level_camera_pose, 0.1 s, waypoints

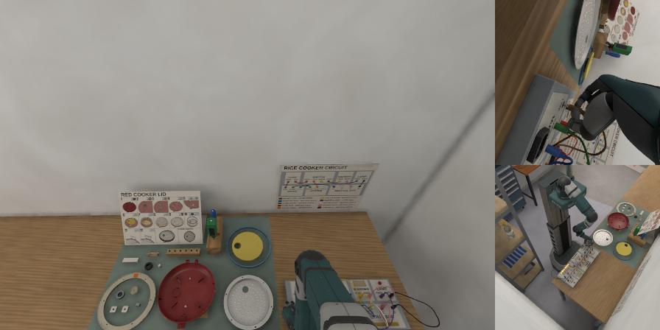R 216 1096 329, 58 51 64, -74 0 67, 1, tips 18 35 106, 19 55 109, 7 46 62. Base. Camera 1150, 0 66 75, 100 0 0
R554774332558551564426500567001t500500500i500500500m500500500 B500500500

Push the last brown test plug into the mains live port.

R554775333558552563426500567000t502518489i504482487
